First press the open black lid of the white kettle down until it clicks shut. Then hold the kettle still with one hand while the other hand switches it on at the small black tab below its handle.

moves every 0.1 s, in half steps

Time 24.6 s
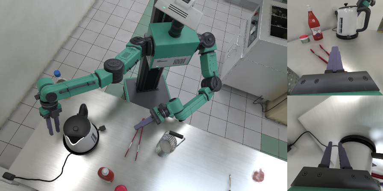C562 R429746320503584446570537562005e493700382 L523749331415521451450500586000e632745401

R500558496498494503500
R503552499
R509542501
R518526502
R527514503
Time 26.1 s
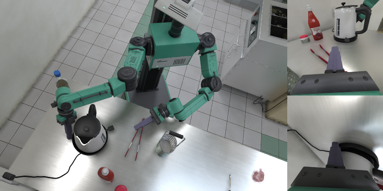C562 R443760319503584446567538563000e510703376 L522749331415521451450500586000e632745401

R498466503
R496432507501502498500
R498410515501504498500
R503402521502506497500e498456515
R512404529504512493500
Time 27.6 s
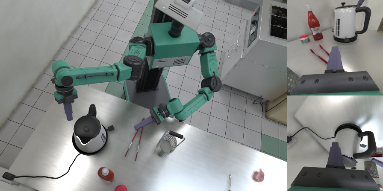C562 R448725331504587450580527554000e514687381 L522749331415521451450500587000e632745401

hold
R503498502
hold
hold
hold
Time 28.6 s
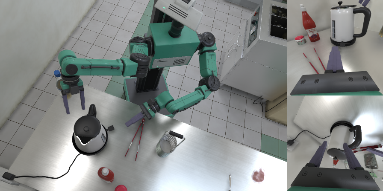C562 R456719341507585448589518542058e522682383 L510747335420527445443500583000e623737397

R549512560484516473500 L448494507503488495500
R545536548481514474500e526478519 L456502503504492498500
R544554535478510474500e516476520 L461506499504494498500
R542566513481508478500e508494505 L464508493502494497500
R538570489486506484500e507512493 L468510491
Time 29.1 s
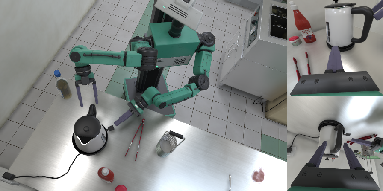C562 R468729351518571432596504528058e529677387 L497748334426531440437500578000e608735397

R527560477494502491500 L478510490
R516538475498500496500 L488506492
R509516487 L497502498
R504502498
R502498504
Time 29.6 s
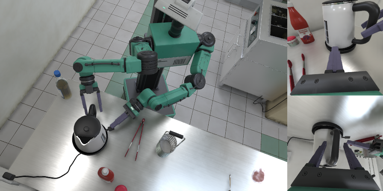C562 R472739346520568429596500527058e530680385 L493750332426531440437500578000e604735398

hold
R502498501500500500460
R502498501500502500460
R501498503500500500460
R502496504500500500460
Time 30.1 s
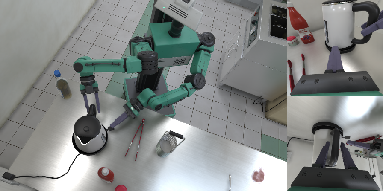C562 R472739346520568430596500527022e530681385 L493750332426531440437500578000e604735398

R501496503500500500478
hold
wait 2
L502500504
L502508504
L501516506500498500500
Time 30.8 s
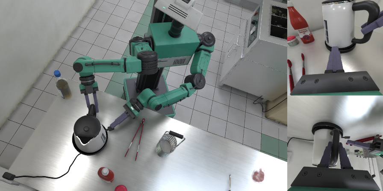C562 R472739346520568430596500527022e530681385 L493750332426531440437500578000e604735398

L501520503
L501518503
L502516504
L505520503
hold
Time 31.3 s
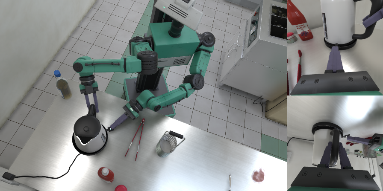C562 R472739346520568430596500527022e530681384 L493756333427531440436500577000e603738399

hold
L502494501
L502482501
L501472503
L501472506
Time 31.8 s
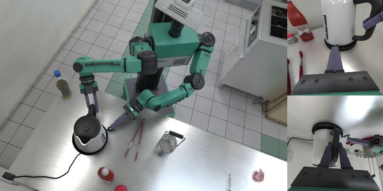C562 R472739346520568430596500527022e530681385 L493753332427531439436500577000e603736399

L502482504
hold
L502496501
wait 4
L502498504
hold
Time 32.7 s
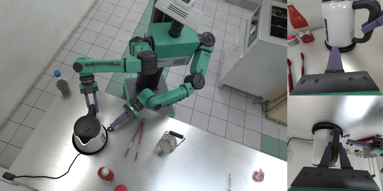C562 R472739346520568430596500527022e530681385 L493751333427531440436500577000e603735398

hold
R502496501499500502540 L511484509500500500540
R500492504499500502540 L523472517500500500540
R497478519499500502540 L535460523500500500540
R495462537499500502540 L543456522500500500540
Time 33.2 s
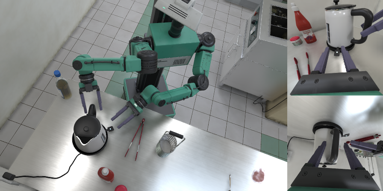C562 R471736348520568429596500527062e529680385 L498745336427531439436500577055e609736397

R495450549500500500520 L539460520500500500540
R494444551e493472522 L530468517
R496450543e496466528 L518482509
R500462533e501468529
R501480517e501482517
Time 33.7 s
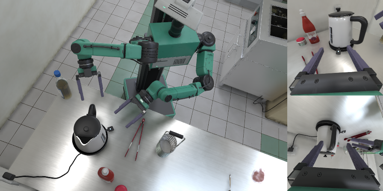C562 R470724359520568429596500527080e529672391 L504740338427531439436500577080e616735396

R501492506
hold
L501498503
hold
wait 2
R502500501
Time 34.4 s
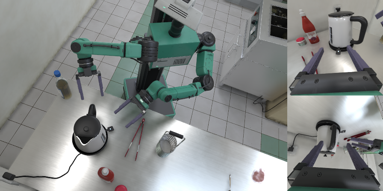C562 R470724359520568430596500527080e529671392 L504740338427531439436500577080e615735396

hold
hold
R502498504
hold
hold
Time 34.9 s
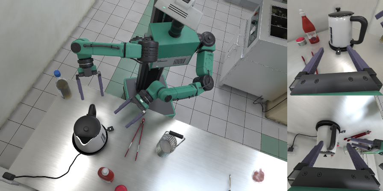C562 R470724359520568430596500527080e529671392 L504740338427531440436500577080e615735396

hold
hold
hold
hold
hold
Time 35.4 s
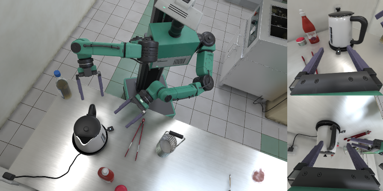C562 R470724359520568430596500527080e529671392 L504740338427531439436500577080e615735396

done
